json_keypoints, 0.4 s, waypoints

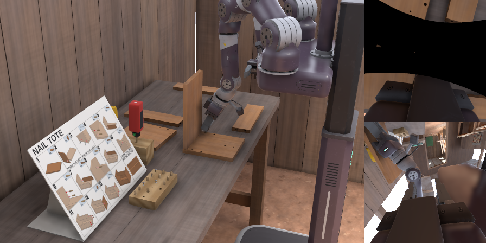R 206 -120 994, 0 100 -1, -100 0 -2, 49. L 355 14 803, 43 0 -90, -1 -100 0, 6. Base. Camera -203 1730 1663, 33 -85 -42, -93 -36 0
{"right": {"points": [205.6, -240.5, 995.2, 240.3, -120.5, 995.1, 170.9, -120.5, 993.6]}, "left": {"points": [304.3, 14.3, 911.3, 355.3, 1.4, 802.7, 355.5, 27.6, 802.8]}, "base": [0.0, 0.0, 0.000]}

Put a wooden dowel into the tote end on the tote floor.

{"right": {"points": [206.6, -240.6, 995.5, 241.2, -120.6, 995.1, 171.9, -120.6, 993.7]}, "left": {"points": [305.1, 14.2, 909.5, 356.0, -6.1, 800.7, 356.2, 35.1, 801.0]}}
